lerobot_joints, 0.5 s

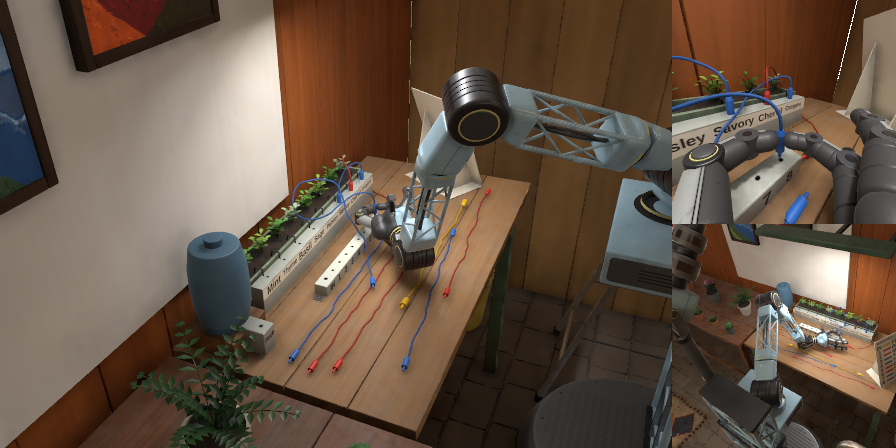R joints -35 66 -21 110 74 -67 89, 788 -36 873, 68 -73 -5, -73 -68 1, 4, tips 0 -19 158, 30 95 176, 0 9 161, -30 95 176. Torso joints 509. Base. Camera 168 1403 1750, 40 -76 -51, -90 -44 -3
{"j1.pos": -35.2, "j2.pos": 65.9, "j3.pos": -20.8, "j4.pos": 109.9, "j5.pos": 74.4, "j6.pos": -67.5, "j7.pos": 89.1, "grip.pos": 3, "thumb_x.pos": 0.0, "thumb_y.pos": -18.5, "thumb_z.pos": 158.4, "index_x.pos": 30.3, "index_y.pos": 95.2, "index_z.pos": 175.8, "middle_x.pos": 0.0, "middle_y.pos": 8.7, "middle_z.pos": 161.1, "ring_x.pos": -30.3, "ring_y.pos": 94.9, "ring_z.pos": 176.0, "t1.pos": 509.4, "forward.pos": 0.0, "left.pos": 0.0, "turn_left.pos": 0.0}

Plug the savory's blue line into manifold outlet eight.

{"j1.pos": -34.7, "j2.pos": 67.0, "j3.pos": -20.7, "j4.pos": 109.4, "j5.pos": 74.1, "j6.pos": -67.6, "j7.pos": 89.9, "grip.pos": 0, "thumb_x.pos": 0.0, "thumb_y.pos": -3.9, "thumb_z.pos": 149.4, "index_x.pos": 30.3, "index_y.pos": 95.6, "index_z.pos": 175.6, "middle_x.pos": 0.0, "middle_y.pos": -14.5, "middle_z.pos": 144.9, "ring_x.pos": -30.3, "ring_y.pos": 95.0, "ring_z.pos": 175.9, "t1.pos": 509.5, "forward.pos": 0.1, "left.pos": 0.0, "turn_left.pos": 0.0}
